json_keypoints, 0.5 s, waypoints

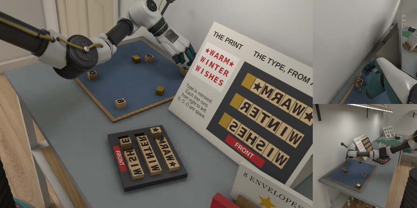R 418 -735 77, 35 -29 -89, -64 -77 0, 36, tips 14 21 124, 24 72 125, 6 72 125, -10 41 66, -21 39 60. Base. Camera -602 -660 635, 80 1 -60, 6 -100 6
{"arm": {"points": [375.6, -699.7, 183.8, 435.5, -713.2, 77.0, 399.6, -756.2, 77.0], "thumb": [14.5, 21.0, 123.9], "index": [23.6, 72.0, 125.2], "middle": [6.4, 72.0, 125.1], "ring": [-9.9, 40.7, 66.2], "little": [-21.1, 39.2, 60.0]}, "base": [0.0, 0.0, 0.000]}

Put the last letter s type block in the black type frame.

{"arm": {"points": [381.5, -706.3, 136.1, 441.3, -720.1, 29.1, 405.0, -762.9, 29.1], "thumb": [14.6, 20.8, 123.9], "ring": [-9.9, 40.6, 66.3], "little": [-21.6, 39.5, 59.4]}, "base": [0.1, -0.1, 0.001]}
